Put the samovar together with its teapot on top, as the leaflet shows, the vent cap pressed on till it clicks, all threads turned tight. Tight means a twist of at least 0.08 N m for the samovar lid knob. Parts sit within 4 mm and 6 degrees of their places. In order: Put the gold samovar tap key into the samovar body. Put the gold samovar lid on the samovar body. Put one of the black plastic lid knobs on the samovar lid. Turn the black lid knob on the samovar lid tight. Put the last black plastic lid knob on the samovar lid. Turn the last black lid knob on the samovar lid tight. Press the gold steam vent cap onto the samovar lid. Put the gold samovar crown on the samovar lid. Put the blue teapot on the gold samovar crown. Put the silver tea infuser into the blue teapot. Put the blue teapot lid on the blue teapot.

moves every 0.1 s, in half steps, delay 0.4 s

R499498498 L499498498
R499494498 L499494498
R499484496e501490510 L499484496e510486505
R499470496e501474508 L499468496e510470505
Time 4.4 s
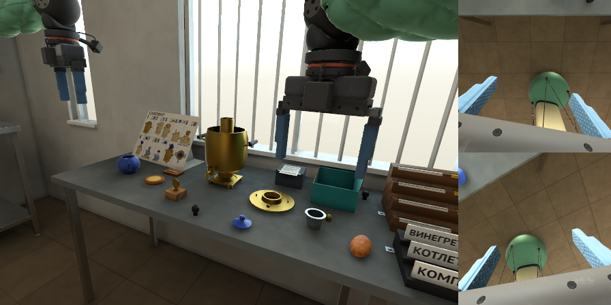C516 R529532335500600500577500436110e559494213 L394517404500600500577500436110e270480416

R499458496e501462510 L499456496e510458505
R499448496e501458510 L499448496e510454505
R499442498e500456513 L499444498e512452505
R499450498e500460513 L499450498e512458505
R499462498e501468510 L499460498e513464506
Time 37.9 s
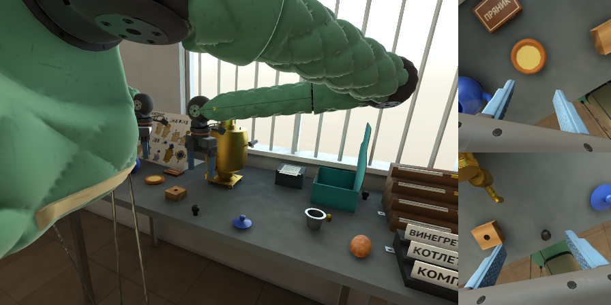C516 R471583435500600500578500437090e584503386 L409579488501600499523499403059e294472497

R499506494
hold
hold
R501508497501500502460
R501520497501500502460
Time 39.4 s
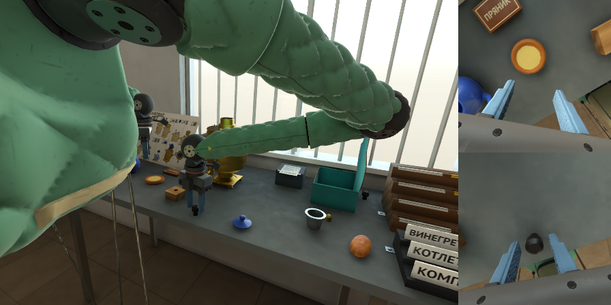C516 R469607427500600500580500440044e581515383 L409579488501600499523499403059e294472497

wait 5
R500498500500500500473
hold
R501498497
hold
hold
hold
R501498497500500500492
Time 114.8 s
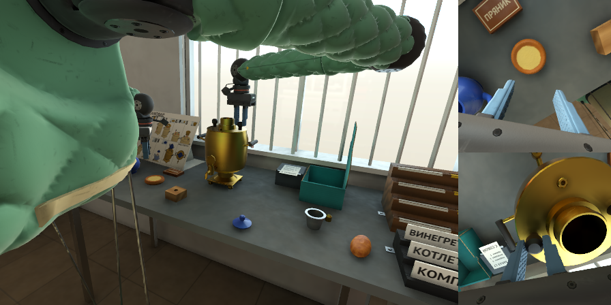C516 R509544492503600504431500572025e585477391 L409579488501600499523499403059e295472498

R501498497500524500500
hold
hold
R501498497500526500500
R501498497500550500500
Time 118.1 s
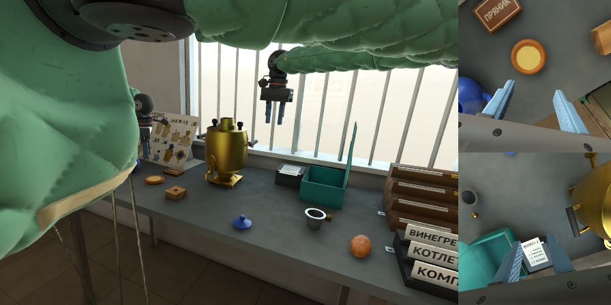C516 R541541466497600495410500544038e599478354 L410579488501600499523499403059e294472497

R542556454492412497500
R542556454494414496500
R544556454496414496500e504506471
R545554455496414496500
R546558453497412495500
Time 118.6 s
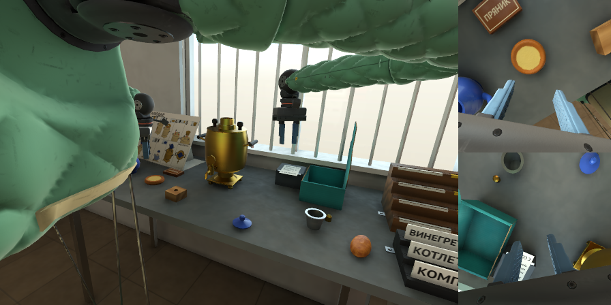C516 R552555455503599489404500471038e601481347 L410579488501600500523499403059e294472497

R546560453499414494500
R548564449498412492500
R551568445498412492500e502506441
R552572443501416493500e500502437
R550572444502424495500
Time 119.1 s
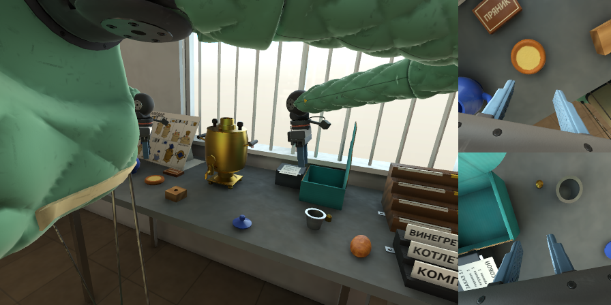C516 R564572443516598492456500410038e602483334 L410579488501600500523499403059e294472498

R544568449502436495500
R532554462503454496500
R519536475502472499500
R505516488
hold
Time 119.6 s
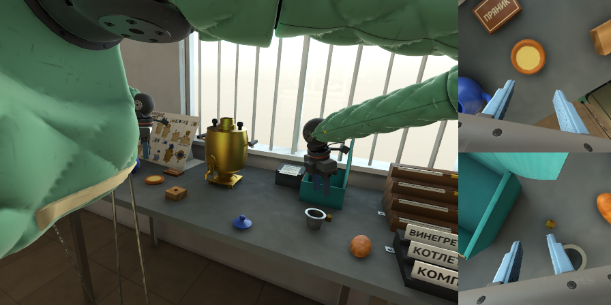C516 R578591429523597508533500406038e602485315 L410579487501600500523499403059e295472498

hold
hold
R499496498
hold
R497496499
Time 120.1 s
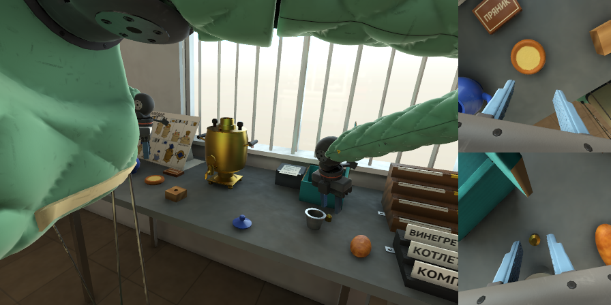C516 R584601423521597514555500416038e601486308 L410579488501600500523499403059e295472498

R496496500
hold
hold
hold
R497508499
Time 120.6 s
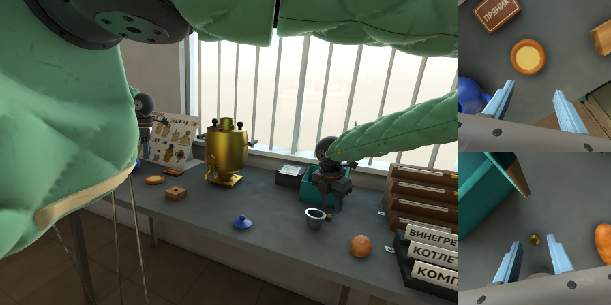C516 R584601423521597514555500416038e601486308 L410579488501600500523499403059e295472498

R498520501
R498528501
R498530501501498497500
R498530501
R496524500
R497510499
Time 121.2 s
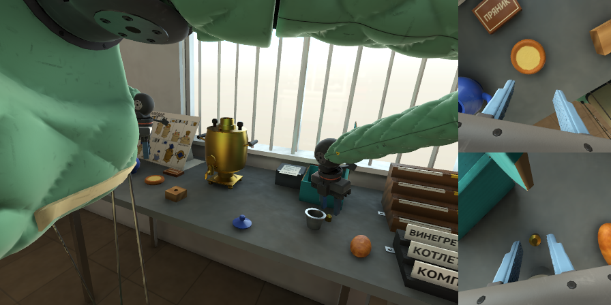C516 R583604423521597514555500416038e601487310 L410579488501600500523499403059e295472498

hold
hold
hold
R497498499500502500472
hold
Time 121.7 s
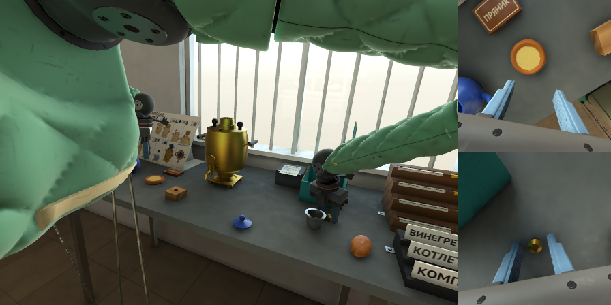C516 R583611423522596514556500417038e601490312 L410579488501600500523499403059e295472498

R497496499500500500500
hold
hold
hold
hold
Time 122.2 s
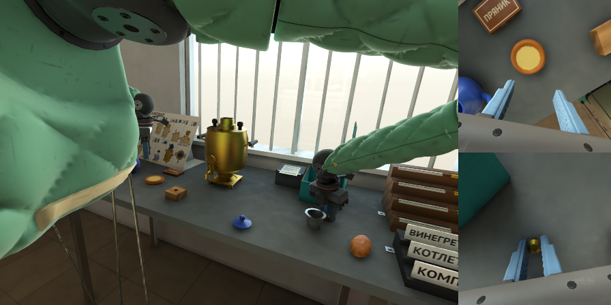C516 R583611423522596514555500416019e601490312 L410579488501600500523499403059e295472498

hold
R498478501
R495454503e502486504
R485428514e504476507
R472408529500498500500
R458402546500496500500
R444406559500496500500
R433412567500494500500
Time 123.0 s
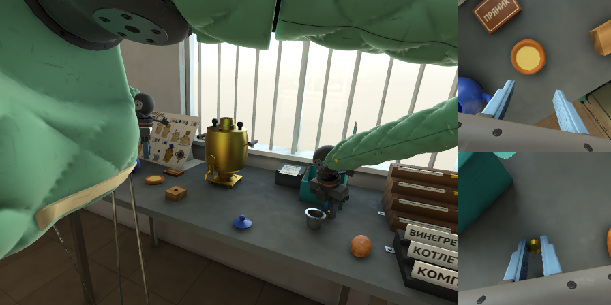C516 R583606424522596514555500416019e601488311 L410579488501600500523499403059e295472498

R428418567500494500500e502484584
R420422564500494500500
R414424561500492500500
R408426553500492500500
R406430545500494500500e493482589
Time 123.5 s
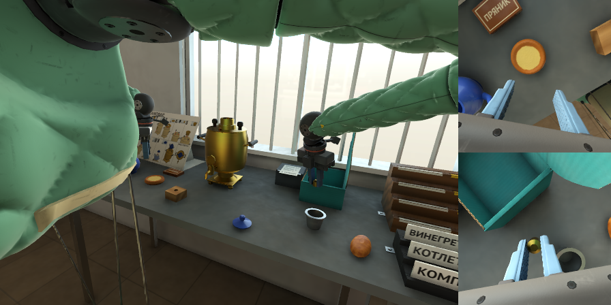C516 R571582437522596515558500418019e602483318 L410579488501600500523499403059e295472498

R401432538500492500500e488478593
R399436535500492500500
R394438533500492500500
R394444533500494500500
R392448538500494500500e469482612
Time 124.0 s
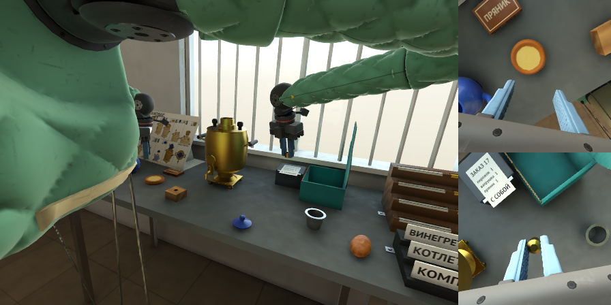C516 R548562453521596517563500422019e602478340 L410579488501600500523499403059e294472498

R394454544500494500500e462478613
R394456553500494500500
R400462559500494500500
R403470562
R417478557501498502500
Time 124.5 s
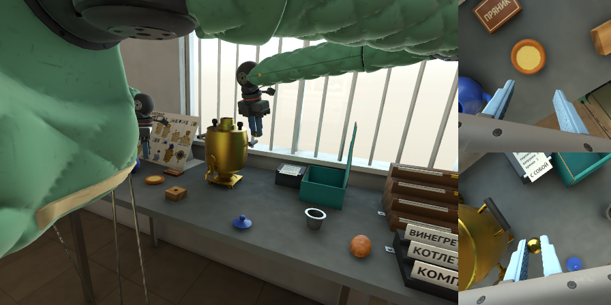C516 R517545465520596518568500427019e594471372 L410579488501600500523499403059e295472498

R436488546501498502500e453498575
R462498528
R484500513
R496496502
hold
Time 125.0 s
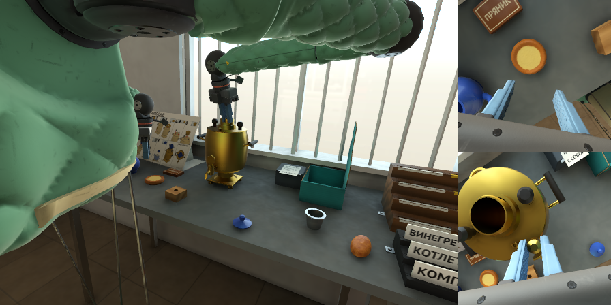C516 R491538482519597518571500430019e581468398 L409579488501600499523499403059e295472498

hold
hold
hold
hold
R503498496
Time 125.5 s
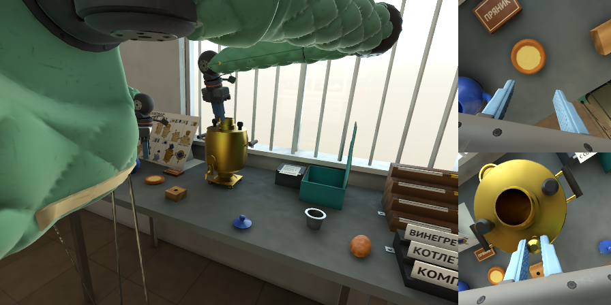C516 R488538485519596519571500430019e579468401 L410579488501600500523499403059e295472498

hold
hold
hold
hold
R501500497
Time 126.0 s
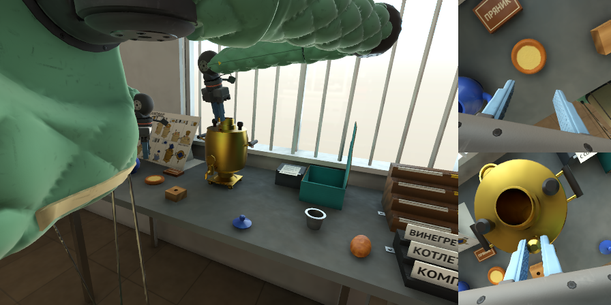C516 R488538485519596519571500430019e579468401 L409579488501600499523499403059e294472497

R499504498
R499506498
R499506498
R501508497
R501508497
R501508497
